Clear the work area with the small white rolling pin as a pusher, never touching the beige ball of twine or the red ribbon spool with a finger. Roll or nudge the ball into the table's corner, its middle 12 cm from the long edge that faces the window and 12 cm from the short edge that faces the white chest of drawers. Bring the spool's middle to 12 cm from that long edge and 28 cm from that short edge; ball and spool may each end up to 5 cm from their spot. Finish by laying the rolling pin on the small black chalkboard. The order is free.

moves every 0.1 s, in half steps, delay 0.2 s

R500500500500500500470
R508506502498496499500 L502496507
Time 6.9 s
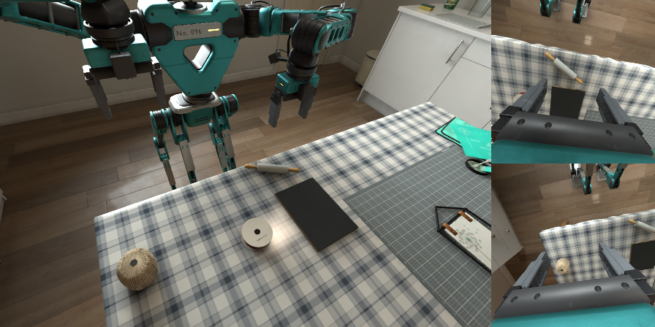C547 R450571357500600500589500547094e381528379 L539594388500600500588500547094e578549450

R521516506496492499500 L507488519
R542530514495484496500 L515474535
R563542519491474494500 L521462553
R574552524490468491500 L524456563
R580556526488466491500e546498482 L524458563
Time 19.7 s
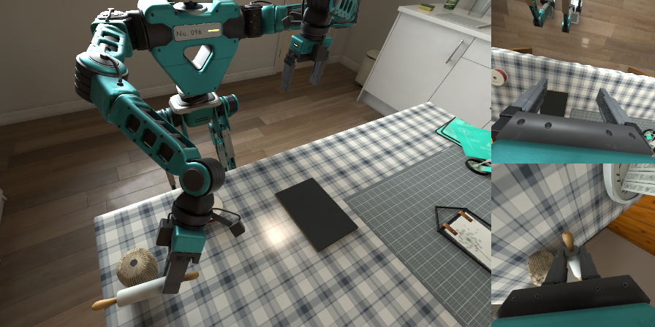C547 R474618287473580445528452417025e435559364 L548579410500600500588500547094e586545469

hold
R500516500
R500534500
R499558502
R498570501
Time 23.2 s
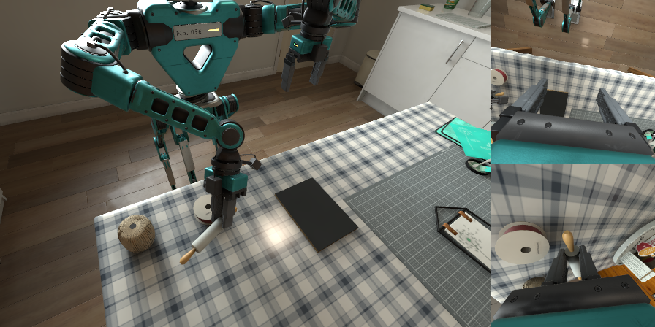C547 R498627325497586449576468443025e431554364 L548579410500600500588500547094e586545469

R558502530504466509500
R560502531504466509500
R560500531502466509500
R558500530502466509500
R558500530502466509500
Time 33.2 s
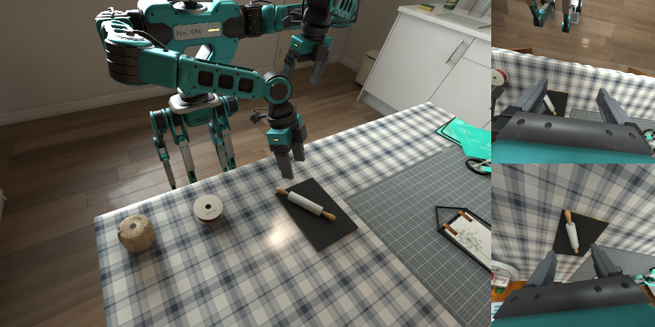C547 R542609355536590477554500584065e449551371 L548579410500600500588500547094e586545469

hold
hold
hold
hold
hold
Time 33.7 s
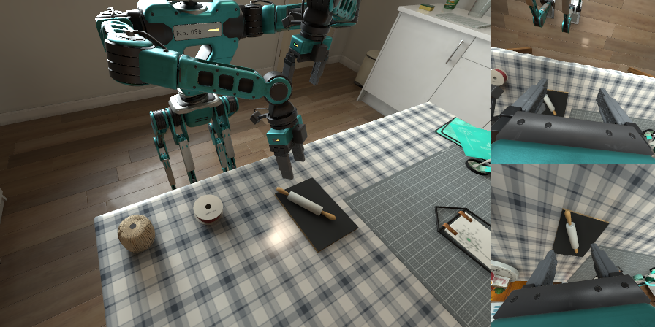C547 R542609355536590477554500584065e449551371 L547579410500600500588500547094e586545469

hold
hold
hold
hold
hold
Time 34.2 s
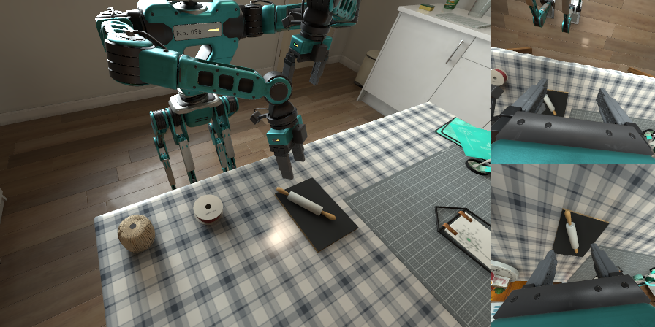C547 R542609355536590477554500584065e449551371 L547579410500600500588500547094e586545469

done
